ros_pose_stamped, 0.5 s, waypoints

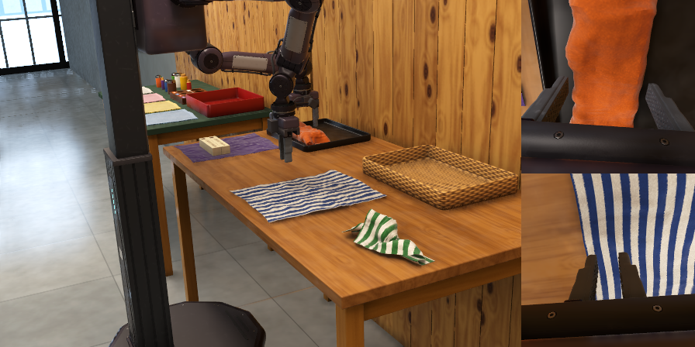R 292 -228 92, 0 1 -100, -5 -100 -1, 23. L 569 220 54, 0 0 -100, 100 0 0, 86. Base. Camera -401 -1784 588, 35 89 -30, 92 -38 -6
right_pose: {position: {x: 0.2923, y: -0.2285, z: 0.0918}, orientation: {x: -1.000, y: 0.024, z: 0.000, w: 0.003}}
right_gripper: {position: 0.0227}
left_pose: {position: {x: 0.5691, y: 0.2200, z: 0.0545}, orientation: {x: 0.707, y: 0.707, z: 0.003, w: 0.001}}
left_gripper: {position: 0.0865}
base: {forward: 0.0000, left: 0.0000, turn_left: 0.000}

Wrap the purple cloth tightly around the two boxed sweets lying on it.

right_pose: {position: {x: 0.2923, y: -0.2287, z: 0.0915}, orientation: {x: -1.000, y: 0.024, z: 0.000, w: 0.004}}
left_pose: {position: {x: 0.5625, y: 0.2173, z: 0.0795}, orientation: {x: 0.726, y: 0.688, z: 0.003, w: 0.000}}
left_gripper: {position: 0.0835}
base: {forward: 0.0001, left: 0.0001, turn_left: 0.000}
